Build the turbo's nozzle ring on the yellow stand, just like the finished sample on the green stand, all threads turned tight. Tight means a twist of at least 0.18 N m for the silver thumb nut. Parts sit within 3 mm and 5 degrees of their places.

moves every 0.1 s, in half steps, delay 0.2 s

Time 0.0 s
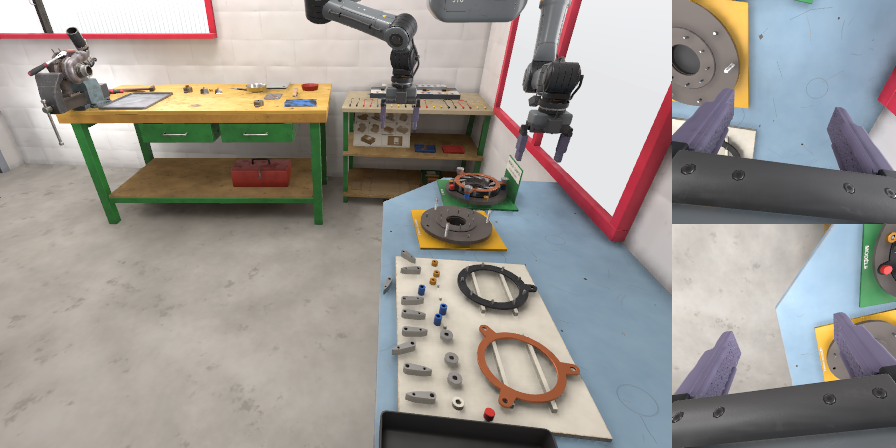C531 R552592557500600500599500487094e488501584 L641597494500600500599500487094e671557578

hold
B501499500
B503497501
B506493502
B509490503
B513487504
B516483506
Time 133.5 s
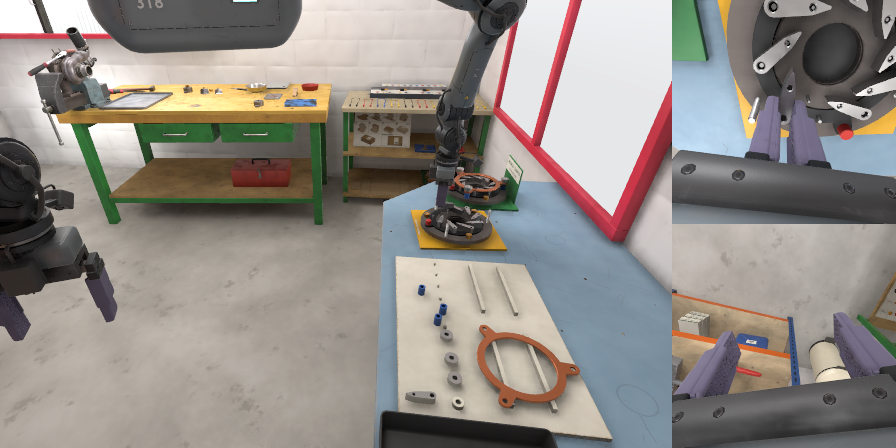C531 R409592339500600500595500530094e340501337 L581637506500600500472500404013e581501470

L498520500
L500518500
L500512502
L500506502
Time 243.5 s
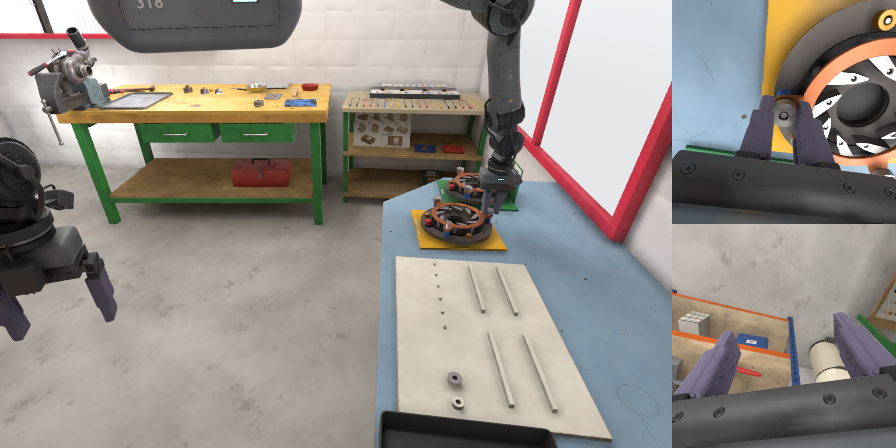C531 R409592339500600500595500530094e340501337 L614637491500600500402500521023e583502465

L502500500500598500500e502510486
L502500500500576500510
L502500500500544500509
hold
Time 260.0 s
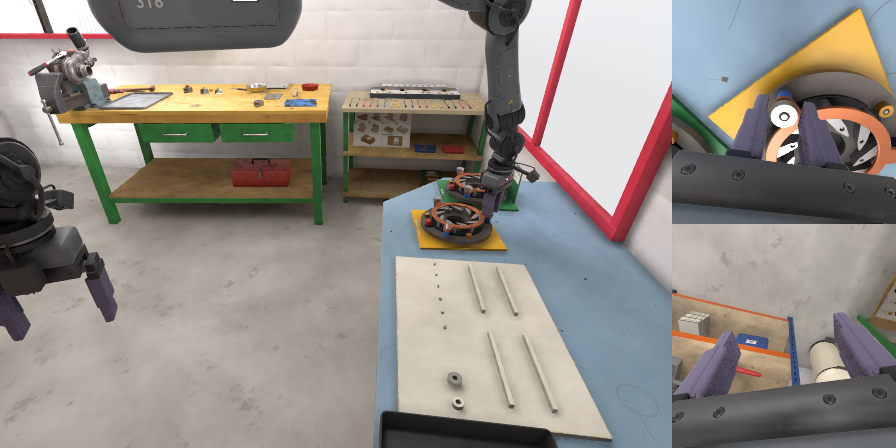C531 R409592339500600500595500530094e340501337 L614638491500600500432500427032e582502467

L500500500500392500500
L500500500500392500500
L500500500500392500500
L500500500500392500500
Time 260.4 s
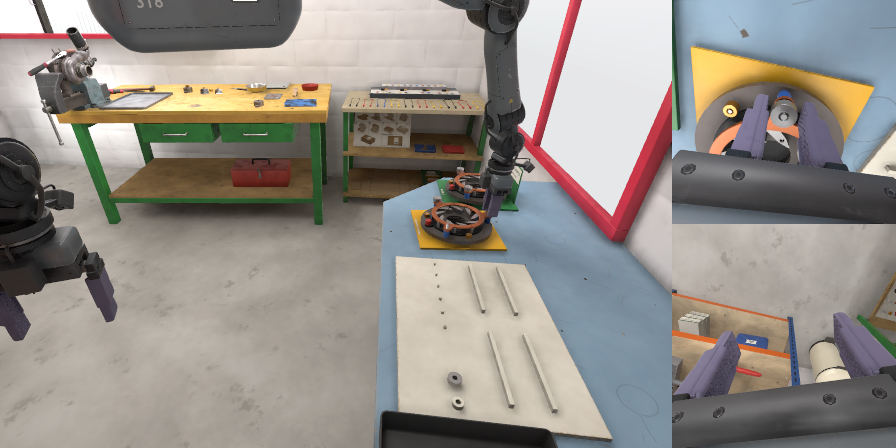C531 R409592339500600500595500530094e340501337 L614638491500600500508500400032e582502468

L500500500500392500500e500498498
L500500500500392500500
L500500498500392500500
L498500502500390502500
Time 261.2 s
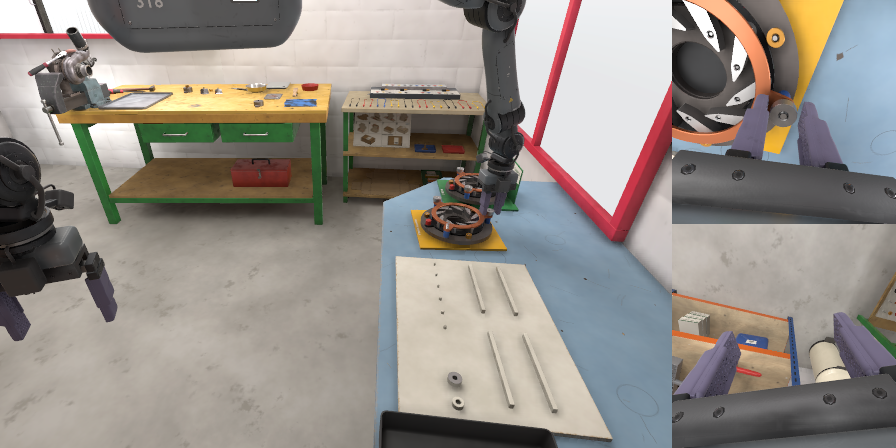C531 R409592339500600500595500530094e340501337 L614638491500600500599500517032e581501470

L500500502500408500500
L502500500500428500468
L500500500500460500500
hold
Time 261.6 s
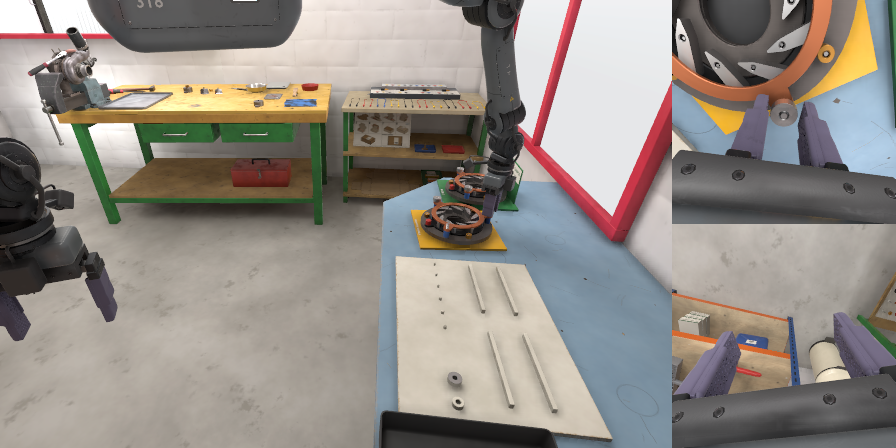C531 R409592339500600500595500530094e340501337 L614638491500600500558500581032e581501472

hold
hold
hold
hold
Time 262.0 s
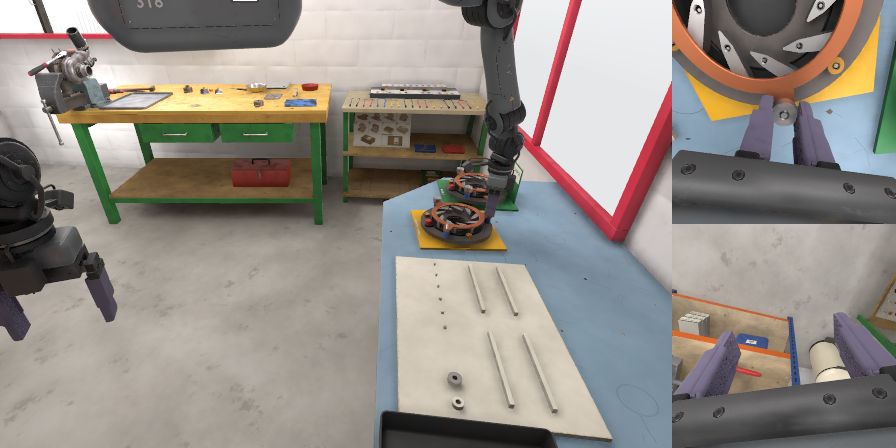C531 R409592339500600500595500530094e340501337 L614638491500600500543500590023e580501472

hold
L500500500500522500500
L500500500500548500500
L500500500500576500500
L500500500500602500500
L500500500500612500500
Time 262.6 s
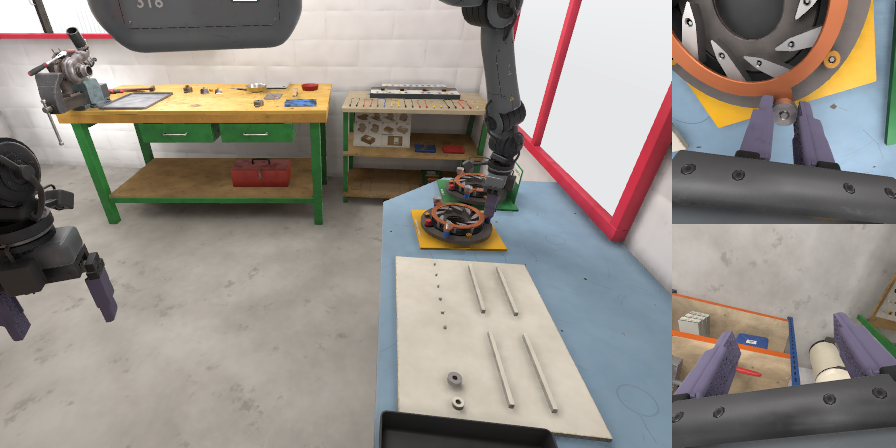C531 R409592339500600500595500530094e340501337 L614638491500600500558500581023e581501472

L500500500500614500500
L500500502500614500500
L500500502500614500500
L500500502500614500500
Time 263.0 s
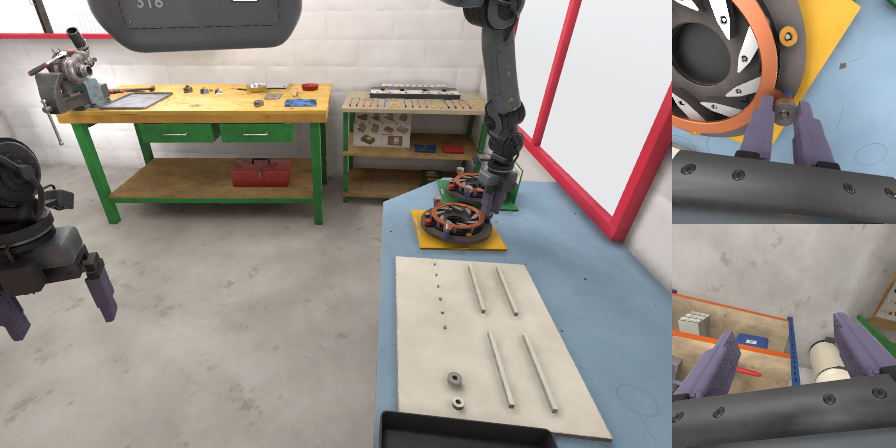C531 R409592339500600500595500530094e340501337 L614638491500600500599500513023e581501471

L502500502500614500500
L502500502500616500500e504504485
L502500500500616500500
L502500500500614500500
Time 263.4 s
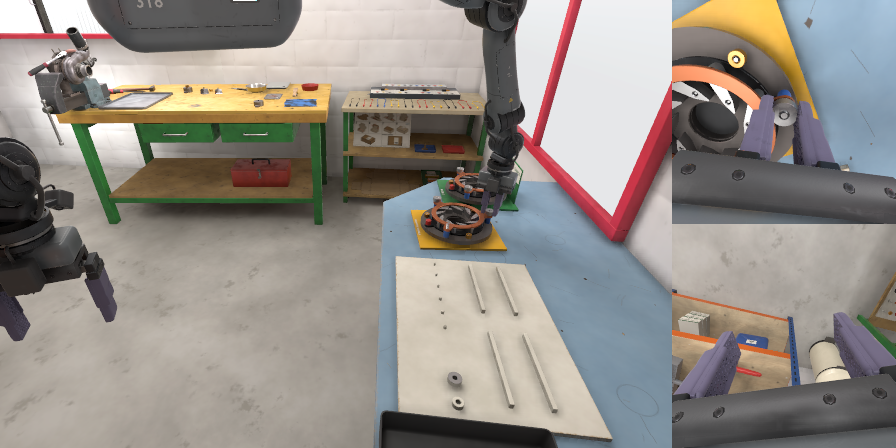C531 R409592339500600500595500530094e340501337 L614638491500600500574500433023e581501470

L502500500500614500500
L502500500500614500500
L502500500500612500500
L502500500500606500500
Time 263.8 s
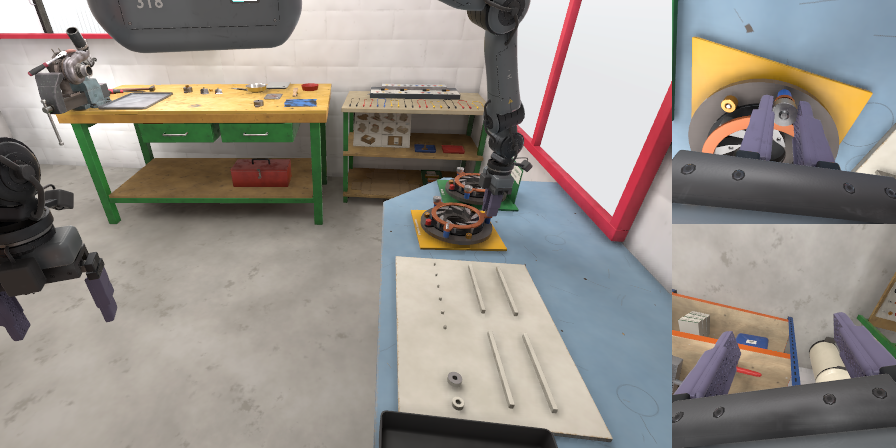C531 R409592339500600500595500530094e340501337 L614638491500600500495500400023e582502467

L502500500500594500500
L502500500500576500500
L502500500500558498500
L502500500500542498500
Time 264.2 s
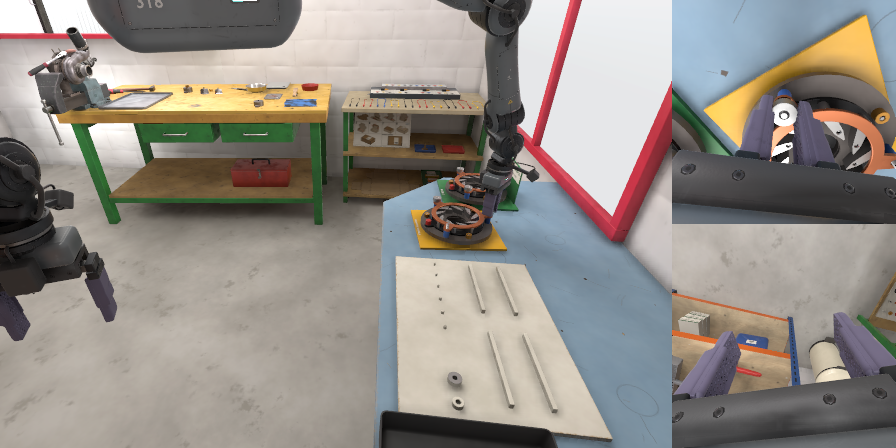C531 R409592339500600500595500530094e340501337 L614638492500600500425500433023e582502466

L502500500500528500500
L500500500500516500500
hold
hold
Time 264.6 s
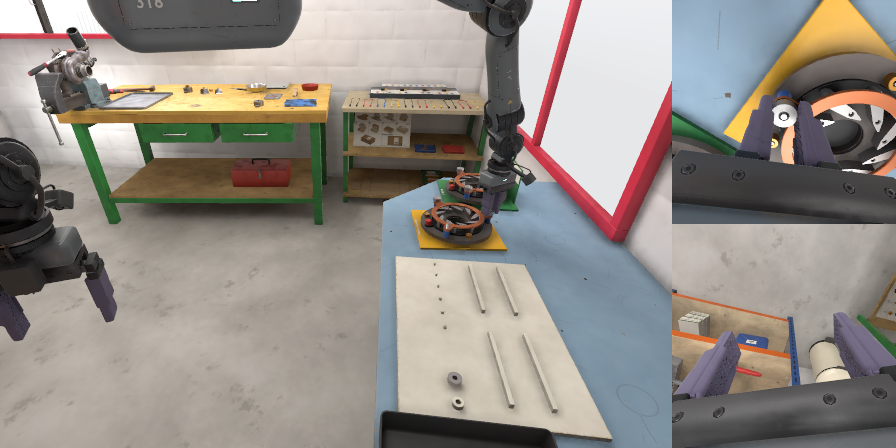C531 R409592339500600500595500530094e340501337 L614638491500600500408500460024e582503466

hold
hold
L500500502
hold
hold
L501500504500502500510
L501500504500502500508
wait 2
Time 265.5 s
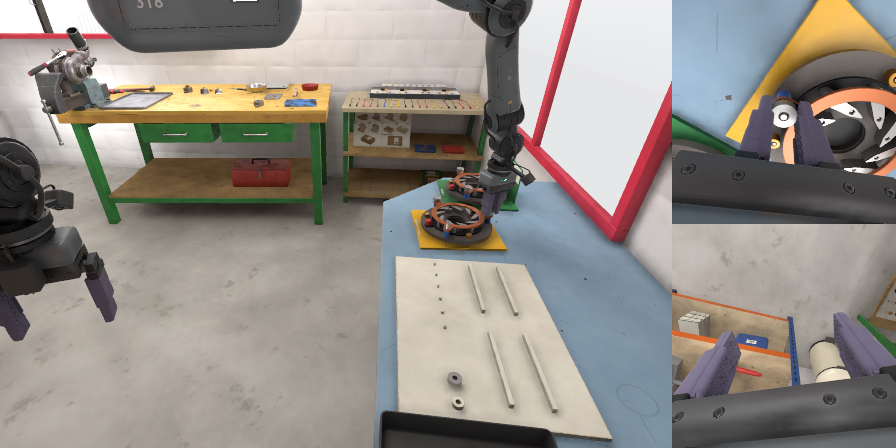C531 R409592339500600500595500530094e340501337 L614638491500600500407500462024e582503466

hold
hold
hold
hold
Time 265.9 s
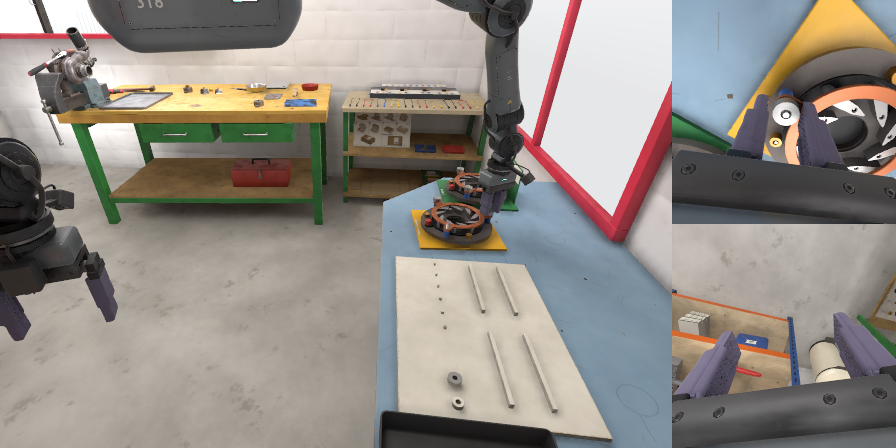C531 R409592339500600500595500530094e340501337 L614638492500600500407500463032e582503466

hold
hold
hold
L500500498
hold
L500500498
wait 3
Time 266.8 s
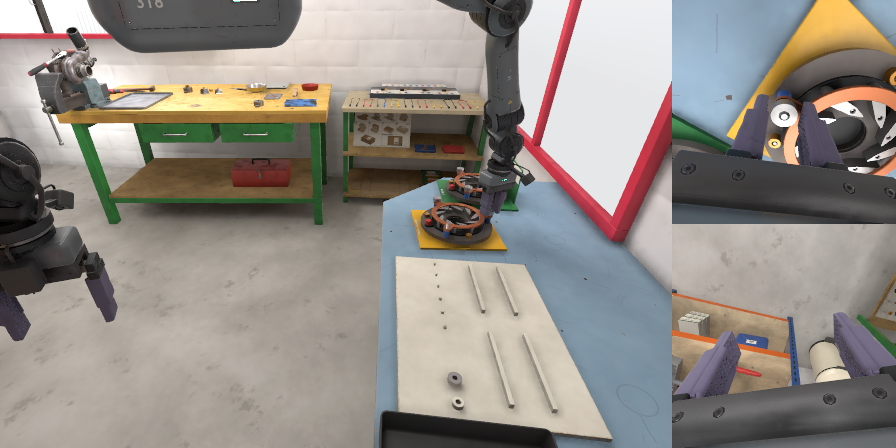C531 R409592339500600500595500530094e340501337 L614638491500600500407500463032e582503466

L500494500
L500486498
L496476490
L490470477500498500506
L478476449500496500500
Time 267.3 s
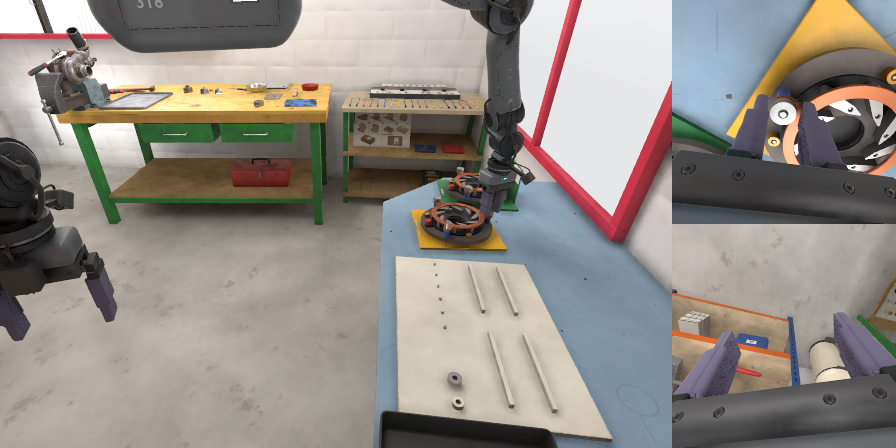C531 R409592339500600500595500530094e340501337 L614636491500600500407500463032e583501466

L465486425500496500500
L456494402500494502500
L452498390500494502500
L449500385500494500500
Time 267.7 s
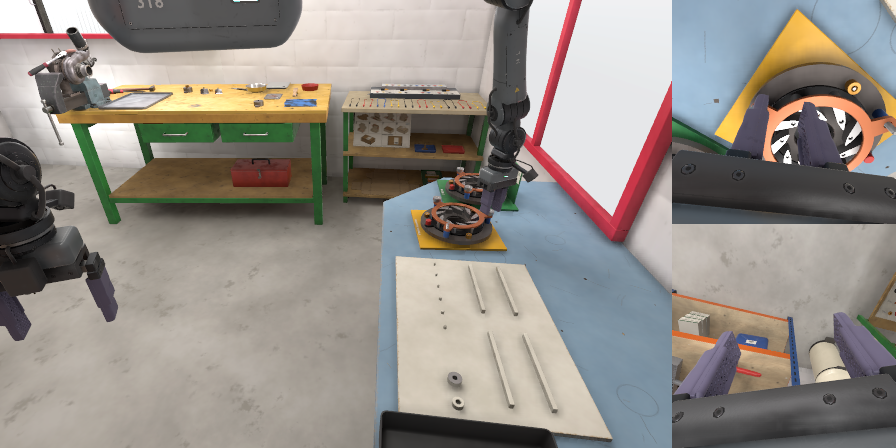C531 R409592339500600500595500530094e340501337 L609631481501600500408501461032e586490465

L447502385500492500500
L447502385500492500500
L447500385500494500500
L447500385500494502500
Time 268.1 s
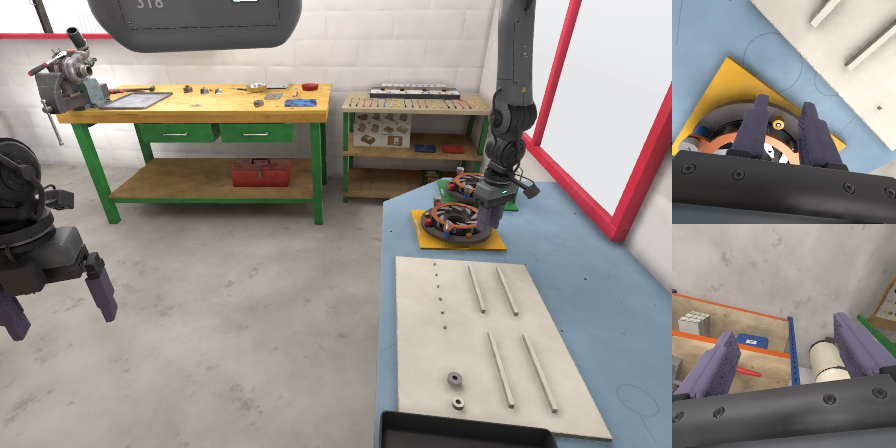C531 R409592339500600500595500530094e340501337 L598631456500600500410500456037e587487463

L447500385500492502500
L449500385500492500500
L449500385500494500500
L447502385500494500500e500544447
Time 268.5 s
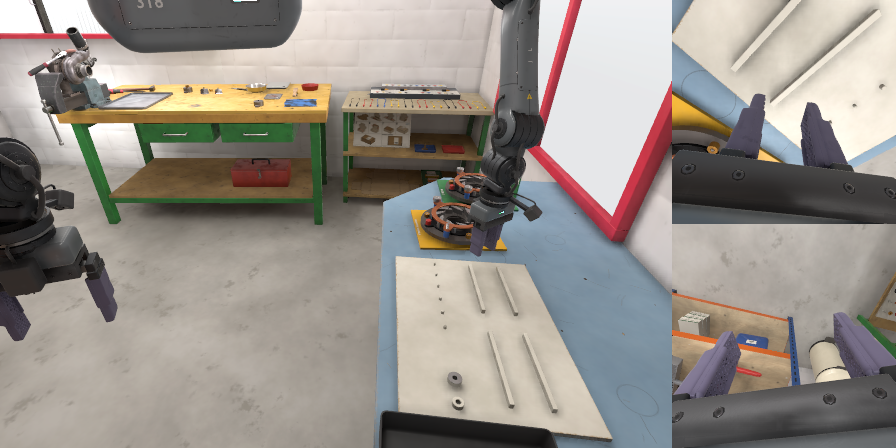C531 R409592339500600500595500530094e340501337 L586631430500600500413500451038e587491459

L447502385500494500500
L449500383500494500500
L447500385500492500500
L447500387500492500500
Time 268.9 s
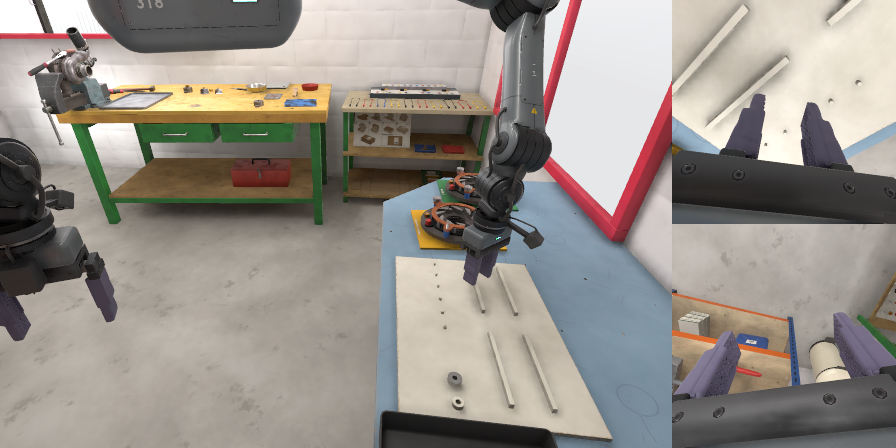C531 R409592339500600500595500530094e340501337 L575631405500600500415500447038e587501448

L447502387500494500500
L449508389500494500500
L453518396500494500500
L462530415500494500500
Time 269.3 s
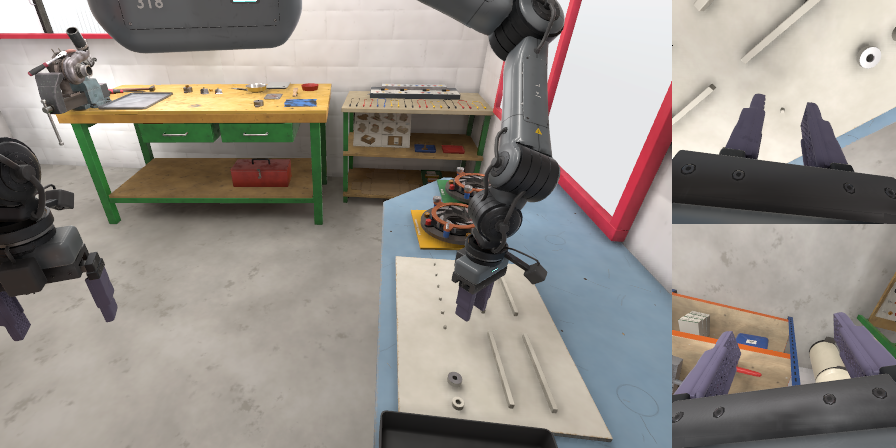C531 R409592339500600500595500530094e340501337 L563631379500600500418500442038e583513432

L469538436500496500500
L481538460
L490532477
L497522492
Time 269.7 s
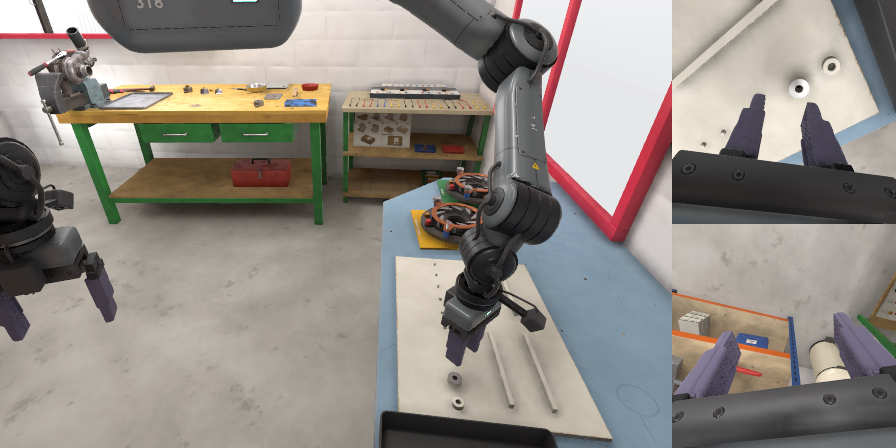C531 R409592339500600500595500530094e340501337 L554637360500600500421500439038e574523416

L500512498500498500500
L502506500
hold
hold
